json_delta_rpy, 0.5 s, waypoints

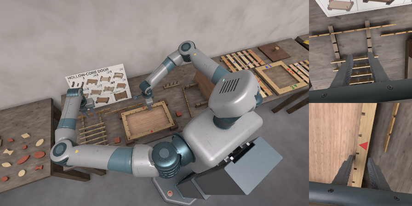R 521 35 874, -2 -5 -100, 97 -26 0, 40. L 659 436 942, 0 0 -100, -25 -97 0, 40. Base. Camera 15 349 1904, 42 -31 -85, -57 -82 2

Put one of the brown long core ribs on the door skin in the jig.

{"right": {"position": {"x": 65.0, "y": 78.7, "z": 52.4}, "rotation": {"roll": 0.1, "pitch": -0.2, "yaw": 0.0}, "grip": 0.23}, "left": {"position": {"x": 0.4, "y": -0.4, "z": 0.5}, "rotation": {"roll": 0.4, "pitch": -0.1, "yaw": -0.5}}, "base": {"forward": -0.4, "left": 0.2, "turn_left": 0.0}}
